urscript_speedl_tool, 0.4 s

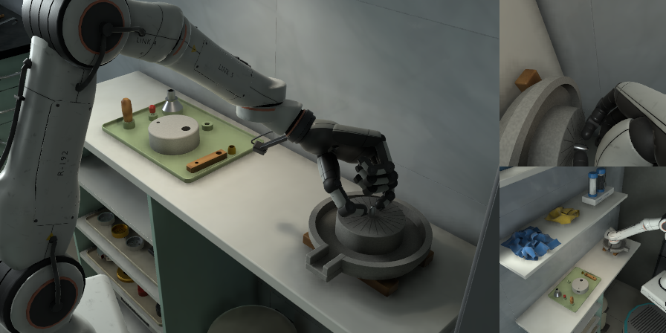R 224 634 844, 37 64 -68, 88 0 47, 7, tips 24 46 155, 25 87 157, 9 61 103, -14 58 90, -31 56 82. Camera 728, 0 53 85, 100 0 0

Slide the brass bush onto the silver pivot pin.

speedl(in_tool([-0.027, -0.001, -0.022, 0.00, 0.00, 0.00]), a=5)
rq_move(243)
set_thumb([0.000, 0.000, 0.000])
set_index([0.000, 0.000, 0.000])
set_middle([0.000, 0.000, 0.003])
set_ring([0.000, 0.000, 0.009])
set_little([0.001, -0.001, 0.006])
